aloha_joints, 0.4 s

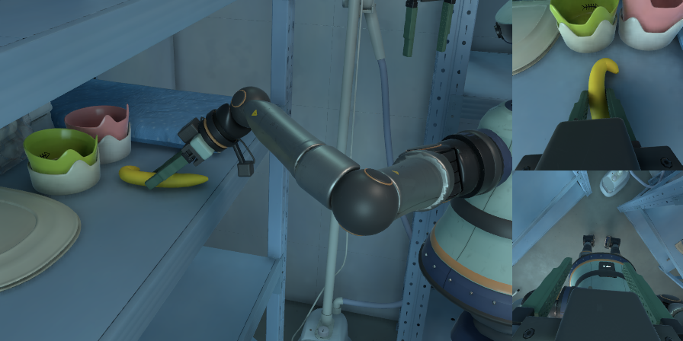R joints 159 -6 -109 58 -19 109 -116, 279 54 194, 0 0 -100, 0 -100 0, 80. L joints 65 125 -52 118 71 -67 56, 306 638 18, 48 59 -65, 78 -63 1, 27. Torso joints 397. Camera -623 939 502, 79 -43 -44, -48 -88 1
[1.136, 2.179, -0.909, 2.063, 1.241, -1.164, 0.981, 0.33, 2.778, -0.110, -1.897, 1.006, -0.325, 1.895, -2.017, 1.00, 0.397]

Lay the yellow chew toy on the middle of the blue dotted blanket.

[1.126, 2.174, -0.845, 2.044, 1.279, -1.208, 0.952, 0.00, 2.779, -0.108, -1.897, 1.008, -0.325, 1.895, -2.017, 1.00, 0.397]
